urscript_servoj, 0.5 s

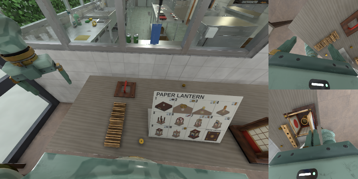R joints 83 110 -70 84 -130 123 20, 216 -692 1128, 0 0 -100, -100 -4 0, 4. L joints 123 80 -103 124 -120 123 -143, 349 364 1137, 0 0 -100, 57 -82 0, 110. Torso joints 381. Base. Camera 128 6 1413, 64 5 -77, 8 -100 0
servoj([1.4499, 1.9285, -1.2201, 1.4717, -2.2665, 2.1521, 0.3473]) # right
rq_move(246) # right
servoj([2.1391, 1.3963, -1.7948, 2.1696, -2.1023, 2.1459, -2.4968]) # left
rq_move(0) # left
set_torso([0.381])
set_base([0.000, 0.000, 0.0000])

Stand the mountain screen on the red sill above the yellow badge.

servoj([1.5245, 1.9298, -1.3102, 1.4874, -2.2665, 2.1159, 0.3750]) # right
rq_move(255) # right
servoj([2.1372, 1.3966, -1.7957, 2.1698, -2.1024, 2.1433, -2.4955]) # left
set_base([0.000, 0.000, -0.0006])
